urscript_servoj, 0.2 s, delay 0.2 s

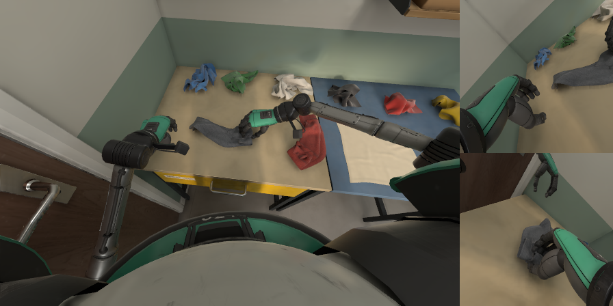R joints 47 56 -68 92 118 -44 -76, 446 -139 803, 4 27 -96, 17 95 27, 27, tips 15 26 124, 21 66 126, 4 69 125, -13 67 122, -27 69 109. L joints -11 13 -14 136 -4 -66 15, 419 141 884, 26 -3 -97, -96 10 -26, 41, tips 15 -19 124, 21 -75 125, 4 -75 125, -13 -75 122, -28 -77 109. Torso joints 285. Base. Head -8 57. Camera 103 -9 1321, 46 -7 -88, -13 -99 1
servoj([0.8224, 0.9791, -1.1950, 1.6056, 2.0614, -0.7635, -1.3306]) # right
rq_move(184) # right
set_thumb([0.015, 0.026, 0.124]) # right
set_index([0.021, 0.066, 0.126]) # right
set_middle([0.004, 0.069, 0.125]) # right
set_ring([-0.013, 0.067, 0.122]) # right
set_little([-0.027, 0.069, 0.109]) # right
servoj([-0.1942, 0.2286, -0.2437, 2.3714, -0.0623, -1.1571, 0.2622]) # left
rq_move(146) # left
set_thumb([0.015, -0.019, 0.124]) # left
set_index([0.021, -0.075, 0.125]) # left
set_middle([0.004, -0.075, 0.125]) # left
set_ring([-0.013, -0.075, 0.122]) # left
set_little([-0.028, -0.077, 0.109]) # left
set_torso([0.285])
set_base([0.000, 0.000, 0.0000])
set_head([-0.1316, 1.0010])

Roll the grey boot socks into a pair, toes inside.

servoj([0.7915, 0.9693, -1.1663, 1.5876, 2.1104, -0.7674, -1.3869]) # right
rq_move(217) # right
set_thumb([0.015, 0.032, 0.124]) # right
set_index([0.021, 0.060, 0.126]) # right
set_middle([0.004, 0.061, 0.125]) # right
set_ring([-0.013, 0.061, 0.122]) # right
set_little([-0.028, 0.063, 0.109]) # right
rq_move(145) # left
set_ring([-0.013, -0.076, 0.122]) # left
set_base([0.000, 0.000, 0.0004])
